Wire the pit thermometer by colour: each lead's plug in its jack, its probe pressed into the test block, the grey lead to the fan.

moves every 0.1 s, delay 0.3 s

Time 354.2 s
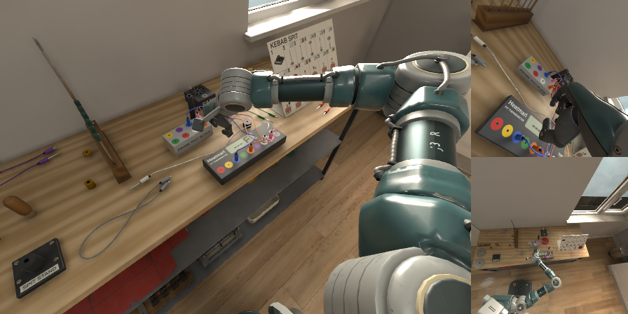C550 R483611370517598514432501574015t518526607i517568608m506543575r490540566l478539560e571548323

R471508490492499509500
R471509490492499508500
R471509490492499508500
R471511490492500509500
R472514490492500509500
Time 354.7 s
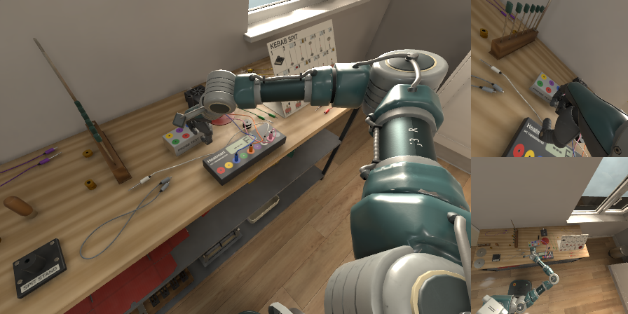C550 R468614365502600500431501573015t518526607i517568608m506543575r490540566l478539560e564550328

R473515490492499509500e484510506
R472515490492499509500
R467523489490499510500
R462531487488499512500
R463535488488499512500
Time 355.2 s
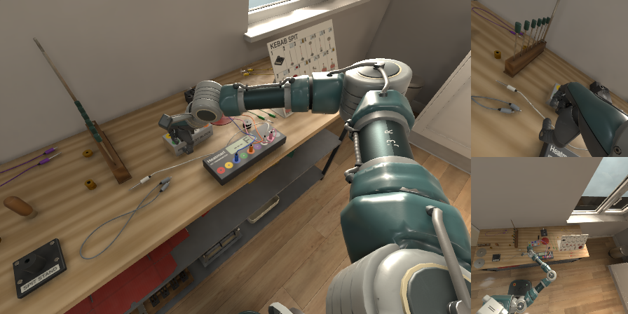C550 R453620360487598486430502572015t518526607i517568608m506543575r490540566l478539560e556555331

R469532490490500510500
R477527492493500508500
R483522493495500506500e486518499
R489516495497500504500e490512499
R494510497498500502500
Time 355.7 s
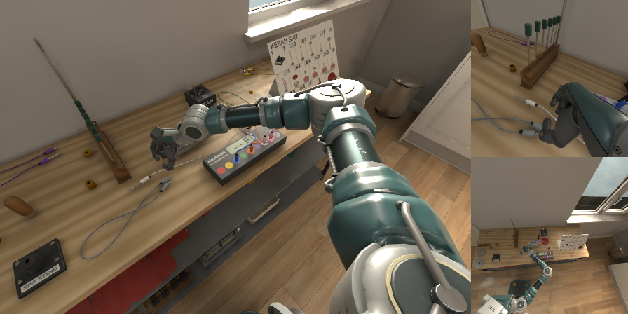C550 R435634355471590467429502570015t518526607i517568608m506543575r490540566l478539560e544566333

R498505498
hold
hold
hold
hold
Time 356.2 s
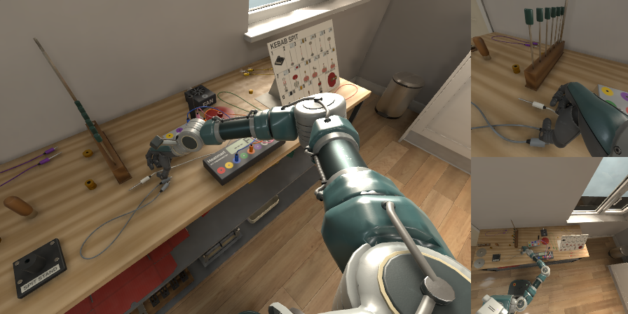C550 R430642353465585462429502570015t518526607i517568608m506543575r490540566l478539560e540572333

R496500497
R491501496
R484502494501500501500
R480503494
R480505493501501501500
R484507495
R491507496
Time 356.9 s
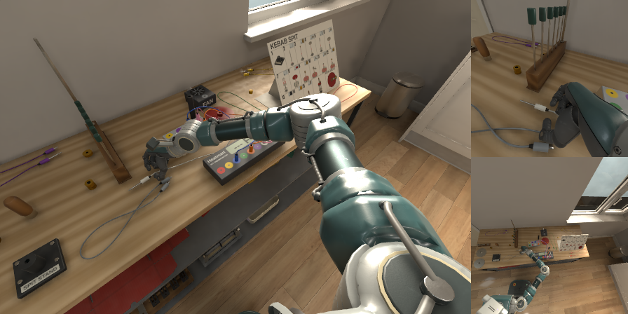C550 R426642352465585462428501570015t518526607i517568608m506543575r490540566l478539560e537573333

R496505498501500500500
hold
R500501498
hold
hold
